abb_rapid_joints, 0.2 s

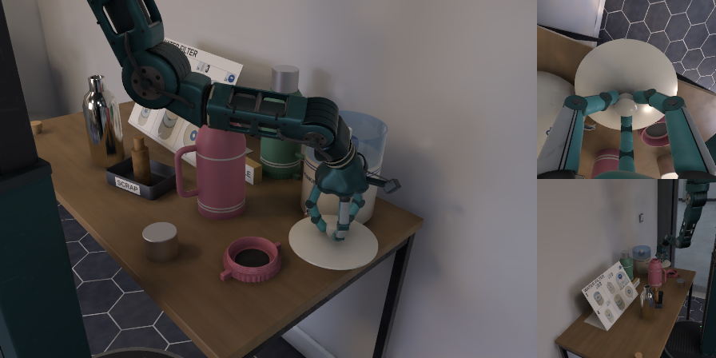R joints 61 15 70 30 -56 129, 328 -357 77, 0 0 -100, -93 36 0, 26, tips 0 -22 152, 17 10 151, -19 11 152. Torso joints 814. Base. Camera -331 -646 571, 72 49 -48, 58 -81 4
MoveAbsJ [61.1,14.6,70.3,30.0,-55.9,129.3], vmax, fine, tool0;
g_MoveTo 25.6;
Set_thumb [0.0,-21.6,151.6];
Set_index [17.2,10.0,151.2];
Set_middle [-18.8,10.8,151.6];
Set_torso [814.0];
Set_base [0.0,0.0,0.0];

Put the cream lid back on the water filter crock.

MoveAbsJ [62.0,14.5,82.9,30.0,-70.3,129.5], vmax, fine, tool0;
g_MoveTo 10.5;
Set_thumb [0.0,1.4,139.6];
Set_index [-9.3,-5.5,133.7];
Set_middle [8.7,-5.7,133.0];
Set_base [-0.1,0.0,0.0];
